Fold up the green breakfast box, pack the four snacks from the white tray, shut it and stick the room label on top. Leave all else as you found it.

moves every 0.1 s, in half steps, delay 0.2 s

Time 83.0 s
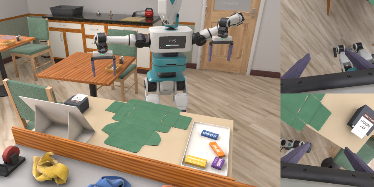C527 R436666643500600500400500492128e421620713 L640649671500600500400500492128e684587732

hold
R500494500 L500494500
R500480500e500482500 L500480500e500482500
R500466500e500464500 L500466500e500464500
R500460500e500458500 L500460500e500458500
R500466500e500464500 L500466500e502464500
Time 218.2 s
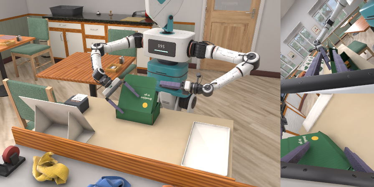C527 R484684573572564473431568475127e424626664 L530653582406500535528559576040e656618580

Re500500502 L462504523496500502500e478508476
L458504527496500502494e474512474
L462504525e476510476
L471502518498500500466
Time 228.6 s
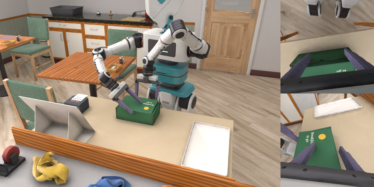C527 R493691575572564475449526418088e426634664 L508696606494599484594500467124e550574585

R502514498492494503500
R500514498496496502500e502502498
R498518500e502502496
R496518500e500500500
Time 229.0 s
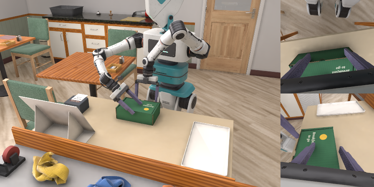C527 R494692575572564474454517413088e426636663 L508697606494598484594500467124e550575585

Re500502502
L500500500
hold
hold
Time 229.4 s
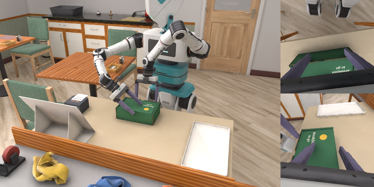C527 R494692575574563475455518412089e426635663 L508697606494598484594500467124e550574585

hold
R484492499 L502476504
R466466502500502504494 L503446510500500500495
R441444514503512492500 L511422509
R417446536509522483488e471484570 L522412500502500498475
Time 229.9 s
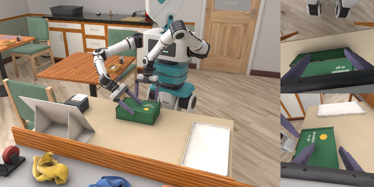C527 R493692575573564476455518412088e426635663 L508695607494598484594500466124e551573585

R404466551516530473500e472492590 L535434464506500496500
R404486559518534465493e479504599 L545464427508500497463
R403496563521536463500e487508595 L552486409508500497500
R399496563521538463494e494502590 L553494407508500497479
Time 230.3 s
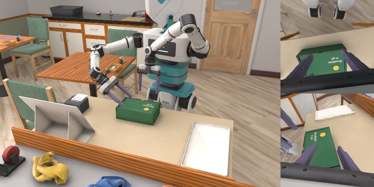C527 R476682582576557468445530422076e421632677 L512678605495599485594500466099e566566581

R399498563521538463500e502512584 L553496407508500495500
R399498563519536463493e510524581 L553496405508498495479
R399500563519536463500e513524571 L553496405508498497500e589544464
R397498563521536463493e516520563 L550496409508500497489e582554468
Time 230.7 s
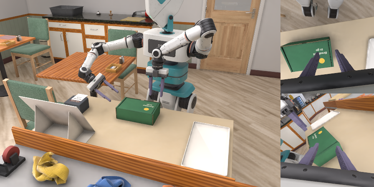C527 R454681596578541453438557446063e419633698 L524675584497600493594501466058e588570569

R397498563520536465500e516518555 L542498423506500496500e560546476
R397500563520536465494e517516547 L530498444502500496500e541540483
R395502563521538463500e515514539 L516498471e521526489
R395502563521538463493e516516531 L505500490e504508496
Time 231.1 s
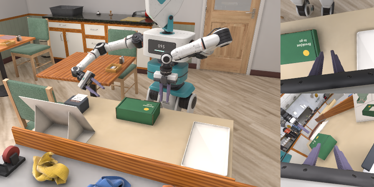C527 R431680610572529437445580474049e422638713 L535675565499600500594501467026e606580562

R393502565521536463500e514520523 Le498498498
R395504563521536463494e515524513 L498500500500500500500
R398516557518536465500e512534497
R408532548518534469500e509542481 L500500500
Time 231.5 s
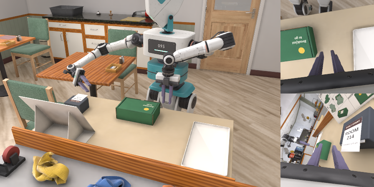C527 R408680625558522422466594501036e426641720 L537674561500600500594500467026e609584561

R448550520512522479500e510548469
R488558495e509546461
R503540486e506528470
hold
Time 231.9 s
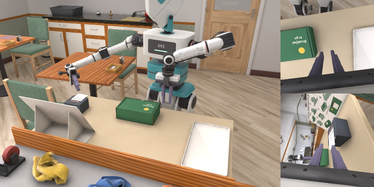C527 R389686635543521412491598518030e428650717 L537674561500600500594500467026e609584561

hold
hold
hold
hold
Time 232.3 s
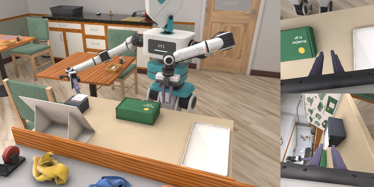C527 R390691634543520412491598518030e429653713 L537674561500600500594500467026e609584561

R505502490
R509504483
R514506475
R514508471
R512508473
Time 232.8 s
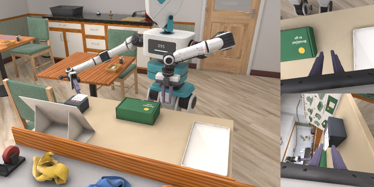C527 R391692632543521412491598518030e429654713 L537675561500600500594500467026e609584561

R509504481500500500470
R507500488
hold
R500500500
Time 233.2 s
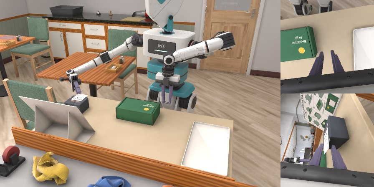C527 R393693626543521412491598518030e430655713 L537675561500600500594500467026e609584561

hold
hold
hold
hold
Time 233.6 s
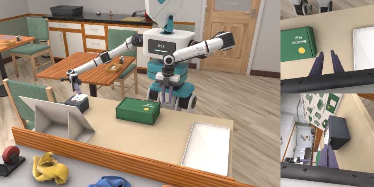C527 R394692625543520412491598518001e430655713 L537674561500600500594500467026e609584561

R507492521e508498531
R513472541e518496559
R518444561e527488578
R528430562e534488581
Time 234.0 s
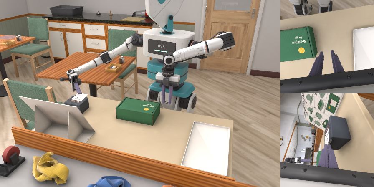C527 R394692626543520412491598517000e431656715 L537675561500600500594500467026e609584561

R551440540e545498577
R575454511498500498500
R591474482
R599490463496498498500 L500500500
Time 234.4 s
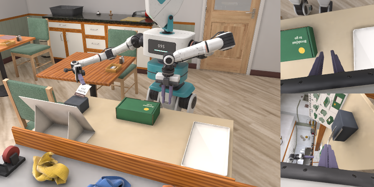C527 R401679638542521412490598519000e438654733 L537675561500600500594500467026e609584561

R599498455
R597500455e537518519
R599498455496500498500e533512516
R600500453e527512512
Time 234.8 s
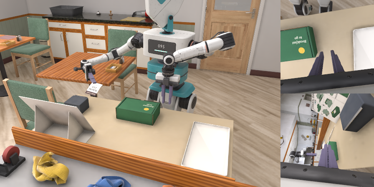C527 R422675631543520412491598518000e449658742 L537675561500600500594500467026e609584561

R600500453e524514508
R599500455496500498500e518512503
R599500455e512510501
R599500455
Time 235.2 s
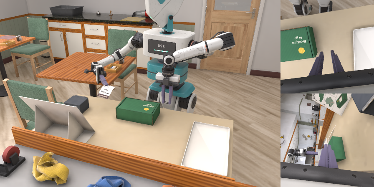C527 R444675621543518411492598516000e455660745 L537675561500600500594500467026e609584561

R600500453498500500500
R600502453
R598500453498498500500
R595500457498498498500
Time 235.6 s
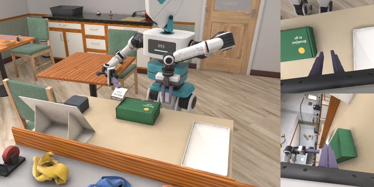C527 R467675611543516411493599514000e456662744 L537675561500600500594500467026e609584561

R579502463e461500461
R560502474500500500500e462498463
R533502486e479500479
Re493500491
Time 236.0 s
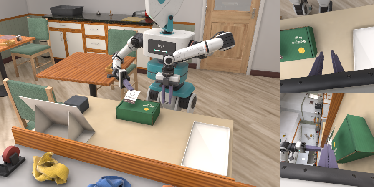C527 R487674602543514411494599513000e450664737 L537675561500600500594500467026e609584561

hold
hold
hold
hold
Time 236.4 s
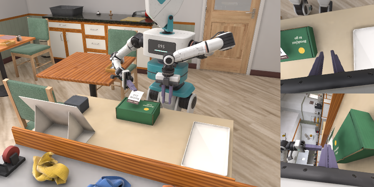C527 R491674600543514411494599513000e447664734 L537675561500600500594500467026e609584561

R500504500498500500500 L477504506
R500510500 L453508515
R498518500496500498500 L430512521
R500522500496500498500 L416516526
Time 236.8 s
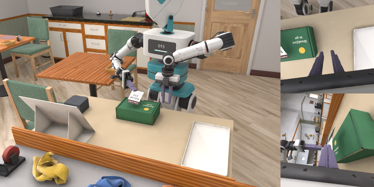C527 R491675600543514411494599512000e448664734 L535675562500600500594500467026e607584561

R500522500496500498500 L410516528e403502505
R500526500496500498500 L408516528e405504511
R500528500 L408518528
R500528500498500500500 L410520528
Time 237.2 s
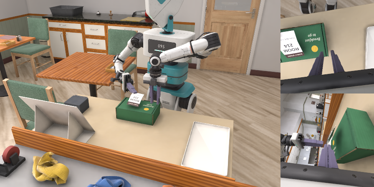C527 R491679600543511410496599510000e455669735 L518678567500600500594500467026e587584560

R500526500498500500500 L412528528
R500524500498500500500 L420536526
R500518500498500500500 L436536520
R500512500 L455534513
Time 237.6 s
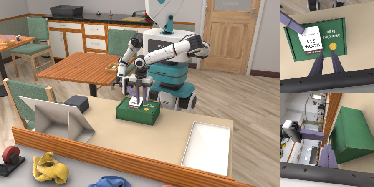C527 R491685600543508410496600507000e463674735 L497683573501600500594499467026e567589564

R500506500 L477532506
L494528502
L500516498
hold
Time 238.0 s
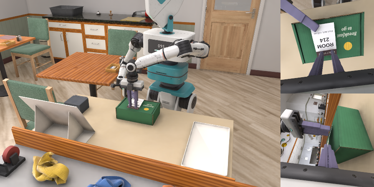C527 R491688600543507410497600506000e467676735 L487691577501600500594499467026e556596568

L500508498
hold
hold
R502496500500500500510
R502494500
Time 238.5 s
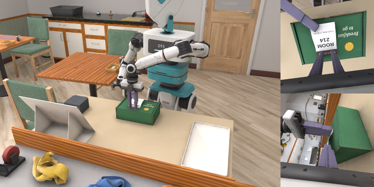C527 R491688600543507410497600507000e467676735 L487692577500600500594500467026e556596568

hold
hold
hold
R494500502
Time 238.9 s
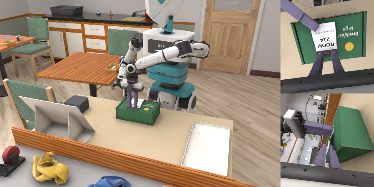C527 R491687600543507410497600507010e466676735 L487692577500600500594500467026e556596568

R473498514
R446496526500500500511
R418486532504498502500
R395472533510500505530e438444522
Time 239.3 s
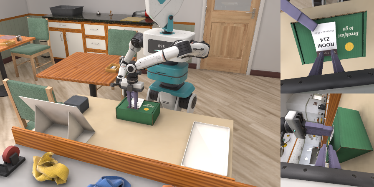C527 R488687601543507410497600507010e466675737 L487692577500600500594500467026e556596568

R388460526516500505500e421430516
R390454518518500507527e425428509 L502506498
R409458514514500507500e442440502 L502494498
R433470509510500505500 L504482504
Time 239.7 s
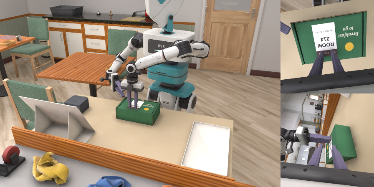C527 R467681609543515411494599514040e455664741 L487692577500600500594500467026e556596568

R464484505 L510484527
L517496545
L512514533
L503524510
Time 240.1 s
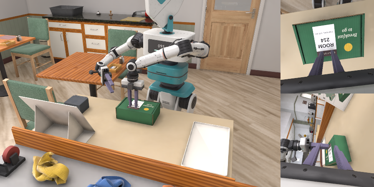C527 R452675611543524413490597522050e446655741 L488690579500600500594500467026e557594568

L502518502
L500506500
L500494500
L502484504
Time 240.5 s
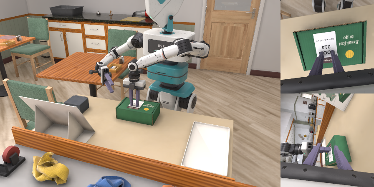C527 R452674611543524413490597521050e446655741 L489692584499600499594500467026e556594568

L510484527
L517496545
L512512535
L503524512
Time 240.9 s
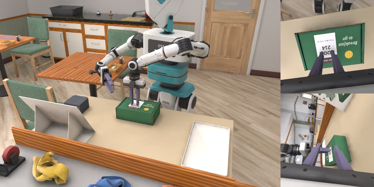C527 R452675611542524413490597521050e446655741 L490690586500600500594500467026e557592568

L500518502
hold
L500494498
L502482502
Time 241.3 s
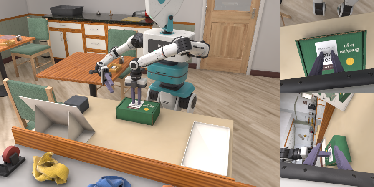C527 R452675611542524413490597521050e446655741 L492692591500600500594500467026e556592569

L510484527e501478508
L517498547
L512514535
L503524510
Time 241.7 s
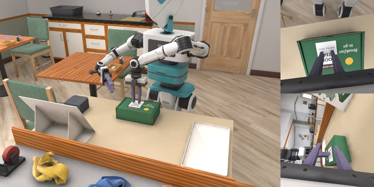C527 R452675611542524413490597521050e446655741 L493690593500600500594500467026e556590570

L502518500
hold
hold
hold
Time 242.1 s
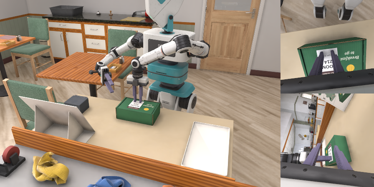C527 R452675611542524413490597521050e446655741 L494693597500600500594500467026e555590571

hold
R500500500502500500520 L500480500
L504452498500500498505
R500498500 L523428488500500500500
L548422477502500500516
L573438465
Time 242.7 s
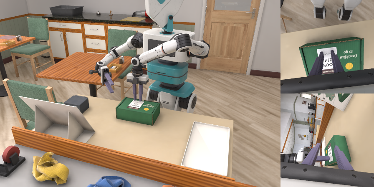C527 R452675611542524413490597522064e446654741 L495688597500600499594500467026e556587571

L591462456500500500519
L599472455
L602474453500500498511
L602474451e615492492
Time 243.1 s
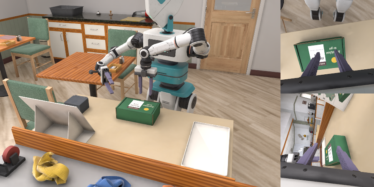C527 R452674611542524413490597522070e446654741 L509674590499600500594501467053e576579566

L598474453500500498505e612496500
L583478462
L562484472
L533492484
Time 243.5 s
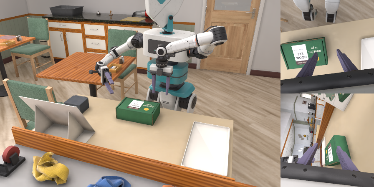C527 R452674611543524413490597522070e446654741 L531668580499600500594501467069e602577563

hold
hold
hold
hold
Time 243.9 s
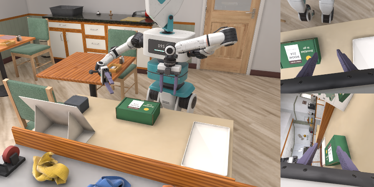C527 R452674611542524413490597522070e446654741 L540666576499600500594501467069e612579564

hold
hold
hold
hold
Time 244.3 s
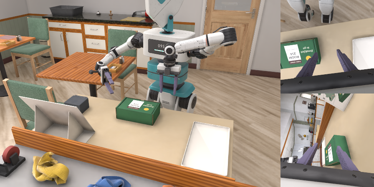C527 R452674611542524413490597522070e446654741 L540666576500600500594500467069e611579564

hold
hold
hold
hold
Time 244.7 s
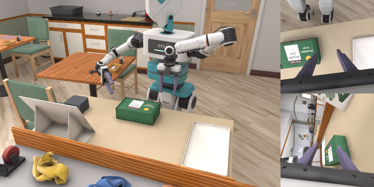C527 R452674611542524413490597522070e446654741 L540666576500600500594500467069e611579564

done
